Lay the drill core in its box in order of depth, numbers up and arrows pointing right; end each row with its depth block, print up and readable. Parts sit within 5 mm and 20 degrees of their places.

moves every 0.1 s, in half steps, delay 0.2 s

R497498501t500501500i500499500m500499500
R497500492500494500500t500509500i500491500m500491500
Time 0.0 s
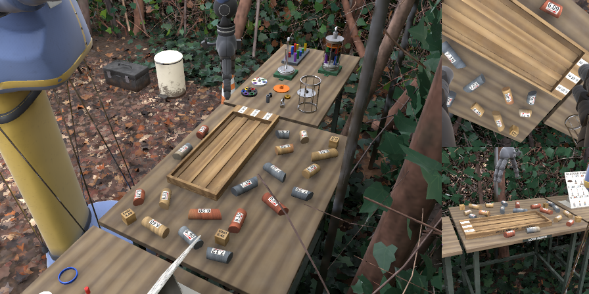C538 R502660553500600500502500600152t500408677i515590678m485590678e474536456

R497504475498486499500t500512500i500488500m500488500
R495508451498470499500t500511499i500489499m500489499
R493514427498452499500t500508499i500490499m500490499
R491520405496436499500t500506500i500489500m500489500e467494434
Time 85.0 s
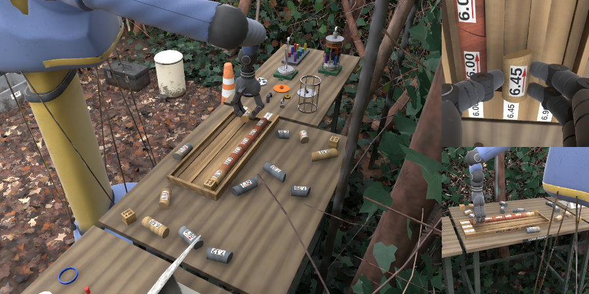C538 R523723597500600500412500548028t500475676i515526678m485526678e501591500

hold
R504510501
R507524503
R504526506
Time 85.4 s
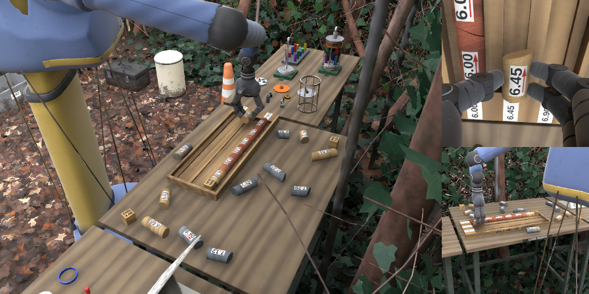C538 R523723597501600500412500548028t500475676i515526678m485526678e501592501

R503520510
R501510509
R500502506
hold
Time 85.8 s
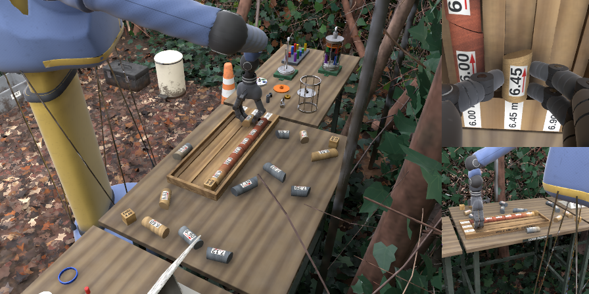C538 R525729598500600500413500549028t500475676i515526678m485526678e501596503

R497498501
hold
hold
hold
hold
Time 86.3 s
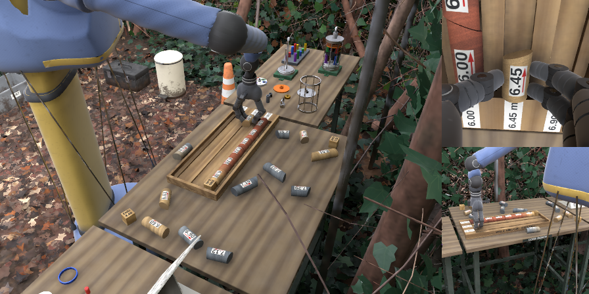C538 R525730598500600500413500549028t500475676i515526678m485526678e501596503

hold
R497498501
Rt500526490i500478492m500478492
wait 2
R497500501t500513496i500489497m500489497
R497500503t500500499i500500501m500500501
R495498502t500499500i500502500m500502500
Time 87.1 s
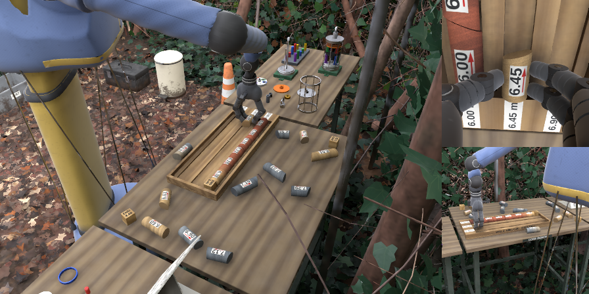C538 R525730598500600500413500549028t500475676i515526677m485526678e501596503

R495496502t500498500i500503500m500503500
R497482503t500498500i500503500
R500462500i500502500m500502500e506474496
R516440487500502500500
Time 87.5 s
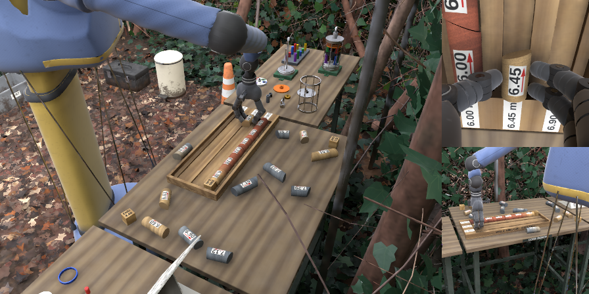C538 R524729598500600500413500549034t500472676i515528678m485528678e501596503

R535430470500504500500t500498500
R560440448499510502500
R579460432499518502500
R592476421500526500500
